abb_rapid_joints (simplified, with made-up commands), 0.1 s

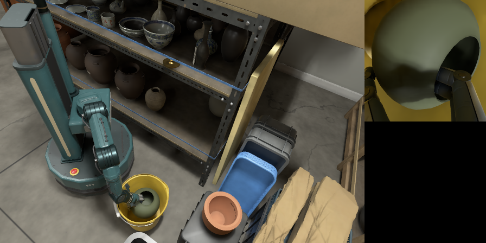R joints 71 7 93 76 68 31 -158, 278 -407 190, 46 12 -88, 85 22 47, 48, tips 0 -71 117, 10 -9 99, -10 -9 97. Torso joints 237. Camera 276 -913 1424, 22 65 -73, 97 -21 11
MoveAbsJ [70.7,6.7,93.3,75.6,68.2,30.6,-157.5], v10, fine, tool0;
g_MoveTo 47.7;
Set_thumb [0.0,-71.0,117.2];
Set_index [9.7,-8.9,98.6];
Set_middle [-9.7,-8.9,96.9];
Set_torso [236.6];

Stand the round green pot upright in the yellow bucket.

MoveAbsJ [71.5,5.5,102.6,63.6,65.1,31.6,-153.3], v500, fine, tool0;
g_MoveTo 32.7;
Set_thumb [0.0,-59.7,122.1];
Set_index [9.7,-11.6,94.3];
Set_middle [-9.7,-12.6,90.8];
